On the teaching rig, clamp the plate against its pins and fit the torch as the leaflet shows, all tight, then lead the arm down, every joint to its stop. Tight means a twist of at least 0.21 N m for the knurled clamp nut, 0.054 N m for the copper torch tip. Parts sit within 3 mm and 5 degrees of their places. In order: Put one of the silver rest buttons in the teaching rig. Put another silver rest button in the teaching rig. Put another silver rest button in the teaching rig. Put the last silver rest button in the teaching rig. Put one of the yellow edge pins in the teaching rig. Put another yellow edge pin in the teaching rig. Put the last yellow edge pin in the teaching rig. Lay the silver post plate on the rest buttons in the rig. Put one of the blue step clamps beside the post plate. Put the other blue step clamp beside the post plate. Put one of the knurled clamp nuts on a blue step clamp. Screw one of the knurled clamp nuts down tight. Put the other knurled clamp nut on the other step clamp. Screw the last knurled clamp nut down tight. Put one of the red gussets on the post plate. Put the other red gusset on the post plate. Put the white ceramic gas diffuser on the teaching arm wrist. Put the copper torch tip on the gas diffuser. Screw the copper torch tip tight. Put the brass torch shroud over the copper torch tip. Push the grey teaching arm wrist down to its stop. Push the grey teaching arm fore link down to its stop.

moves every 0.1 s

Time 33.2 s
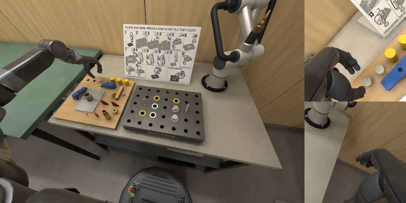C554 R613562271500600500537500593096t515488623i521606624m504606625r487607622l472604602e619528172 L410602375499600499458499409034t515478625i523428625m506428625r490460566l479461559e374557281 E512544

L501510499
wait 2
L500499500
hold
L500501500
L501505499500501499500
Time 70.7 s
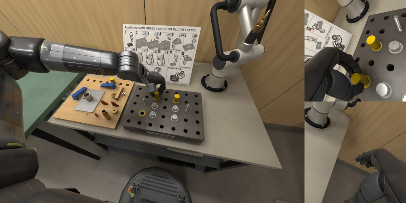C554 R613562271500600500537500593096t515488623i521606624m504606625r487607622l472604602e619528172 L498600333499600503419501442017t515470624i524438625m507437625r490457556l478458551e404530304 E512544

hold
L499500500
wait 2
Lt500488496i499504499m499507497
L499498500t500496499i500501500m500503499
L499497500t500501500i500499500m500499500
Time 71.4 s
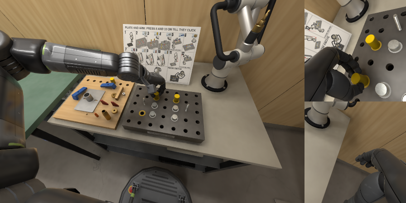C553 R613562271500600500537500593096t515488623i521606624m504606625r487607622l472604602e619528172 L498601334498600503419500442018t515470624i524438625m506437625r490457556l478458551e404530304 E512544

L499495500t500501500i500499500
L499491500500500500500t500502500i500498500m500498500
L498486500t500502500i500498500m500498500
L493478503500501500500t500505500i500494500m500494500r500501501l500501501e494489494
L485473507500502500500t500505500i500494500m500494500r500501502l501503503e488489489
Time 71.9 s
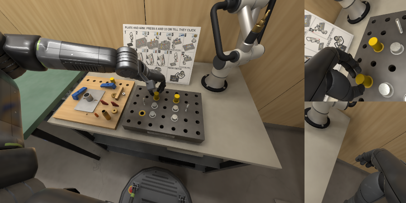C553 R613562271500600500537500593096t515488623i521606624m504606625r487607622l472604602e619528172 L497596334498600503419500442025t515474624i524434625m506433625r490457556l478458551e403528303 E512544

L468478517499505500500r500502506l500501504e476498484
L452488526499507500500r500501504l500501503e466508480
L442495533499509499500i499499500l501500505
L440498534499510499500r500502503l501501504
L440500533499510500500r500502503l501500504
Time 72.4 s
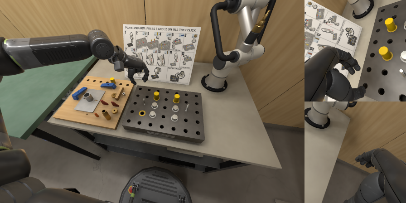C553 R613562271500600500537500593096t515488623i521606624m504606625r487607622l472604602e619528172 L475589347499600502412500452033t515478624i524429625m506429625r490460562l479461557e388532294 E512544

L440499534500509500500r500501503l500500502e484515489
L440499534500509500500
L441500533500510500500r500499501l500500501
L441503533499510501500r500499501
L444505532499509500500r500499501e508509509
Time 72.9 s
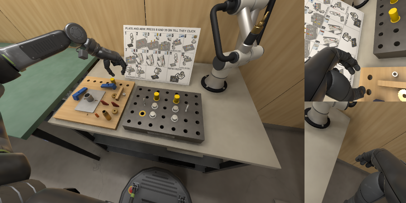C553 R613562271500600500537500593096t515488623i521606624m504606625r487607622l472604602e619529172 L444590364500600500406500467034t515478624i523429625m506429625r490460565l478461560e384541292 E512544

L458515524500507500500e509508510
L474524514r500500501
L489525506500502501500
L496518502
L500509500
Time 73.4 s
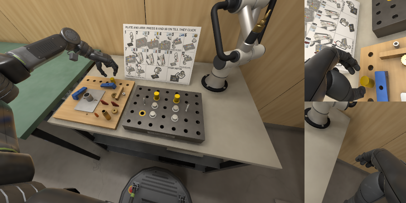C554 R613561271500600500537500593096t515488623i521606624m504606625r487607622l472604602e619528172 L432599371500600499403500474034t515478624i523429625m506429625r490460566l478461560e387545295 E512544

hold
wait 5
L500499499
hold
hold
L500503499
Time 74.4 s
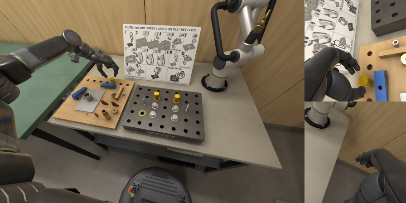C554 R613562271500600500537500593096t515488623i521606624m504606625r487607622l472604602e619528172 L432600371500600500404500474034t515478624i523429625m506429625r490460566l478461560e387545295 E512544

L500508498501500500500
L500514498
L499517499
L499514499
L500508500
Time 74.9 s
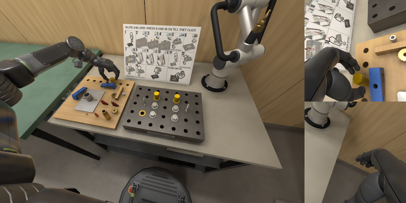C554 R613562271500600500537500593096t515488623i521606624m504606625r487607622l472604602e619528172 L432607371500600500404500474034t515478624i523429625m506429625r490460566l478461560e386548295 E512544

L500503500
hold
L500499499
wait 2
Lt500495500i500504500m500505500
hold
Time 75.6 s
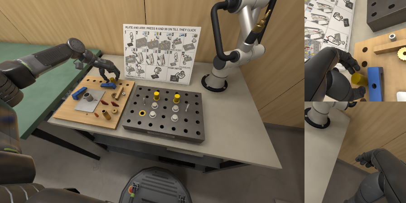C554 R613562271500600500537500593096t515488623i521606624m504606625r487607622l472604602e619528172 L432608371500600500404500474034t515478624i523429625m506429625r490460566l478461560e386548295 E512544

Lt500495500i500504500m500505500
Lt500495500i500504500m500505500
Lt500496500i500504500m500505500
Lt499500500i500504500m500505500
Lt500501500i500504500m500500499
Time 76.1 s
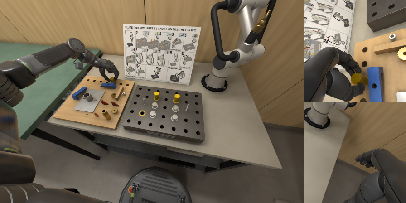C554 R613562271500600500537500593096t515488623i521606624m504606625r487607622l472604602e619528172 L432608371500600500404500474021t515472625i523437625m506437626r490460566l478461560e386548295 E512544

Li500505500m500499499
Li500503500
Lt500492498i500502499m500504499r500500499l500500499
Lt501487497i499503499m500507499r500500497l501500497
Lt501490498i499502499m500505499
L500497500t501490498i499504499m499505499r500500497
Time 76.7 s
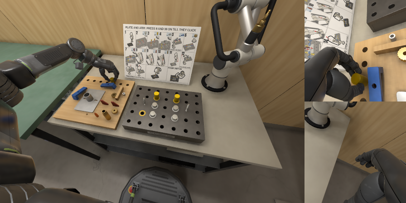C554 R613562271500600500537500593096t515488623i521606624m504606625r487607622l472604602e619528172 L432608371500600500404500474018t515471624i524438626m507437625r490460564l479461558e386548295 E512544

L500492500t501489497i499505498m499506498r500500497l501500497
L500483500t501488497i499506498
L500472499t501487496m500507497r500500497e499486498
L501459498r500500497l500500498
L502447496500499500500t500486496i499506498m500508497l500500498
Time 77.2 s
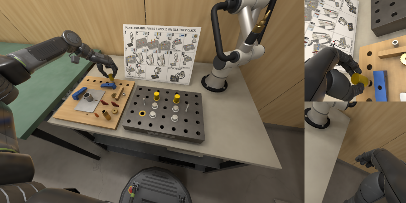C553 R613562271500600500537500593096t515488623i521606624m504606625r487607622l472604602e619528172 L432598371500600501404500474017t516471624i523438625m506438625r490460560l479461554e386544294 E512544

L509447488500498500500t501484495i499507497r500499498l500500498
L520455474500496500500i499508497m500509496r500499498l500499498
L531470461500494500500e481485478
L538485453500492500500i499507498r500499499
L541495450499492500500
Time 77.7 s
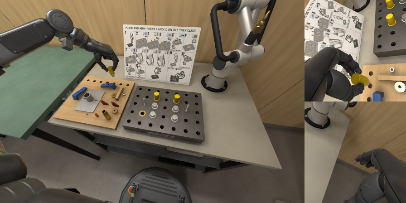C553 R613562271500600500537500593096t515488623i521606624m504606625r487607622l472604602e619528172 L444580357499600501406500466017t515470624i524439625m506438625r490459557l479460552e379537286 E512544

L541499449499492500500r499498499l500499499
L541499449499491500500
L541499449500491499500e497493493
L542499449500491499500e501489498
L541499449499492499500e507486504
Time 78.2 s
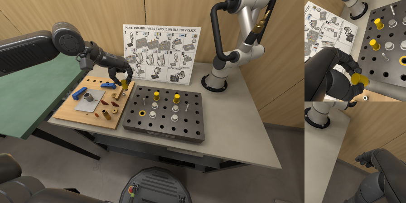C553 R613562271500600500537500593096t515488623i521606624m504606625r487607622l472604602e619528172 L464580332499600501412500452017t516470624i524439625m506438625r490458556l478459551e376534281 E512544

L540504450499492500500
L537512454499492500500
L529522464499493499500
L515530481
L504529494
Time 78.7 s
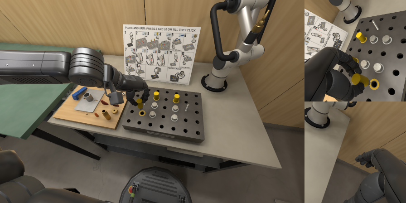C553 R613562271500600500537500593096t515488623i521606624m504606625r487607622l472604602e619528172 L480588312499600500418500442017t516470624i524439625m506438625r490458556l478459551e382530288 E512544

L500522499t499484495
L499512500e502502502
hold
hold
hold
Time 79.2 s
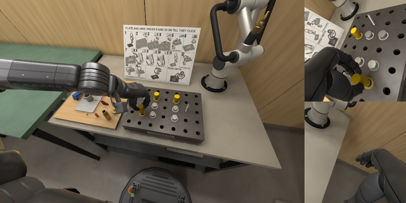C553 R613562271500600500537500593096t515488623i521606624m504606625r487607622l472604602e619529172 L481595312500600500418500442017t515470624i524439625m506437625r490458556l478459551e383532290 E512544

hold
L499499500
hold
L499500500
Lm499510495
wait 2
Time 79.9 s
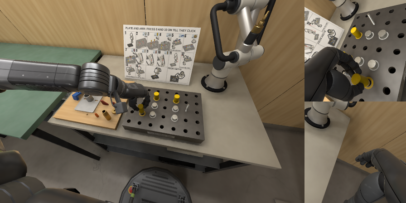C553 R613562271500600500537500593096t515488623i521606624m504606625r487607622l472604602e619529172 L481595312500600500418500442017t515470624i524439625m506438625r490458556l478459551e383533290 E512544

L500500500503500500500
L500502500504500501500
L500503500503500501500
L500503500
L500503500
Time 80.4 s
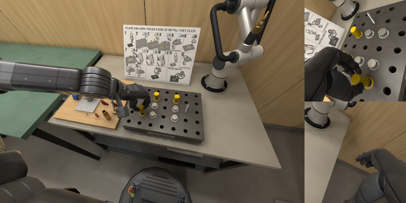C553 R613562271500600500537500593096t515488623i521606624m504606625r487607622l472604602e619529172 L481597312499600504418501442017t515470624i524439625m505438625r490458556l478459551e384533290 E512544

L499504500
L499507500
L499508500
L500508500
L500506501501500499500
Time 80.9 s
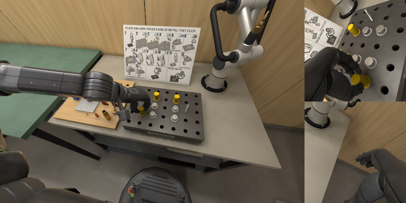C553 R613562271500600500537500593096t515488623i521606624m504606625r487607622l472604602e619529172 L481601312499600504418501442017t515470624i524439625m505438625r490458556l478459551e384535291 E512544

hold
hold
L499501501
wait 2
Lt500492498i499503499m500505498
L499499501t500501500i500501500m500501500
L499498501i500499500m500499500
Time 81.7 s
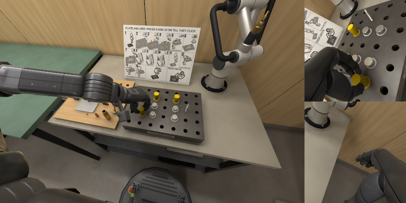C553 R613562271500600500537500593096t515488623i521606624m504606625r487607622l472604602e619529173 L481601312500600504418502442019t515472624i524439625m505438625r490458556l478459551e384536291 E512544

L499497501t500501500i500498500m500498500
L499492500t500501500i500497500m500498500
L498486500t500502500i500497500m500497500
L493478502500499500500t500508500i500490500m500491500r500500503l500500502
L483474506499497500500t500511500i500487500m500488500r500501504l500501503
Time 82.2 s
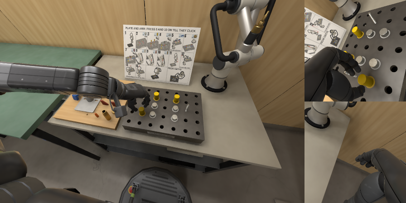C553 R613562271500600500537500593096t515488623i521606624m504606625r487607622l472604602e619529172 L479594313500600504419502441031t515477624i524431625m506430625r490458558l478459552e382534289 E512544

L465479513499494500500t500508500r500503504l501502506
L448488519499491500500m501495500r500502505l500501504e465512457
L437495523499489500500r500500504
L434498524499489500500r500500504l500500502
L434500524499489500500
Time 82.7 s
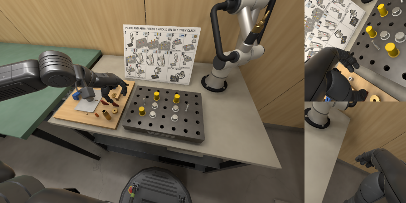C553 R613562271500600500537500593096t515488623i521606624m504606625r487607622l472604602e619529172 L452589323500600503430502429045t515484624i524423625m506423625r490460564l478460557e367541269 E512544

L435500524499489500500r500500502l501500502
L436499523499489500500
L435499524499489501500r500500501
L435500524499489501500l500501501
L437503523499490500500
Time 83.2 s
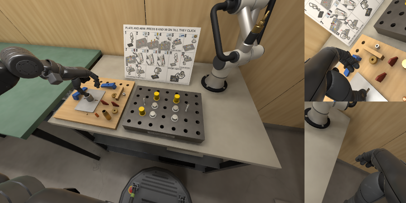C553 R613562271500600500537500593096t515488623i521606624m504606625r487607622l472604602e619529172 L419590335500600501445501417045t515484624i524423625m506423625r490460566l478461559e361550252 E512544

L452512518499492500500
L468520512500494501500
L484522507
L495518503
L500510501500500500500
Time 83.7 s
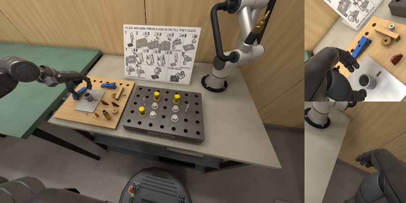C553 R613562271500600500537500593096t515488623i521606624m504606625r487607622l472604602e620528172 L407598339499600500451500413045t515484624i524423625m506423625r490460566l478461559e360552249 E512544

L501503500
hold
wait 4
L502499501
hold
hold
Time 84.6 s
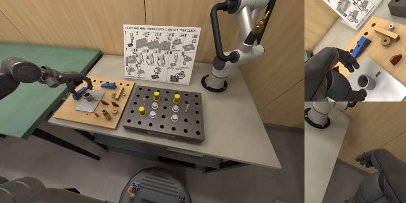C553 R613562271500600500537500593096t515488623i521606624m504606625r487607622l472604602e620528172 L407599339500600500450500413045t515484624i524423625m506423625r490460566l478461559e360552249 E512544

hold
L500504500
L500509499
L499516499
L499519499
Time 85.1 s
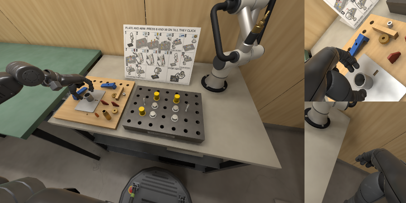C553 R613562271500600500537500593096t515488623i521606624m504606625r487607622l472604602e620528172 L407603339500600500450500413045t515484624i524423625m506423625r490460566l478461559e360552249 E512544

L500516500
L500509500
L500504500
hold
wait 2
Lt500495500i500504500m500504500
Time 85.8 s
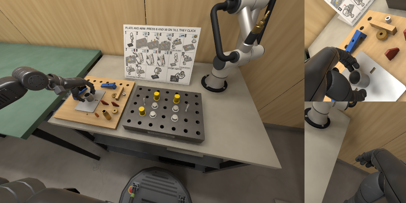C553 R613562271500600500537500593096t515488623i521606624m504606625r487607622l472604602e620528172 L407607339500600500451500413045t515484624i524423625m506423625r490460566l478461559e360552249 E512544

hold
Lt500495500i500504501m500504501
Lt500496500i500504501m500504501
Lt500496500i500504500m500505500
Lt500496500i500506500m500506500
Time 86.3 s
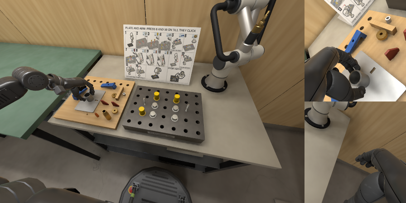C553 R613562271500600500537500593096t515488623i521606624m504606625r487607622l472604602e620528172 L407607339500600500451500413032t515477624i524430626m506430626r490460566l478461559e360552249 E512544

Lt500496500i500506500m500506500
Lt500495500i500503500m500501500
Lt500493498i499503499m500504498
Lt502479494i499509497m499510496r500500497l501499498
Lt503468488i498516495m499517493
Lt503467486i498518494m499518492r500500497l501499497
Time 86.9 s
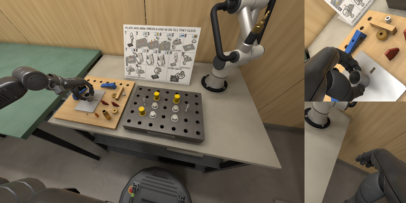C553 R613562271500600500537500593096t515488623i521606624m504606625r487607622l472604602e620528172 L407607339500600500451500413025t515473624i524433625m506432625r490460564l479460558e360552249 E512544

L501497501t503466486i497519494m500518492r500500497
L501492501r500500497l501500498
L501482501r500500497l500500498
L501469501r500500497l500500498
L505456499500501500500
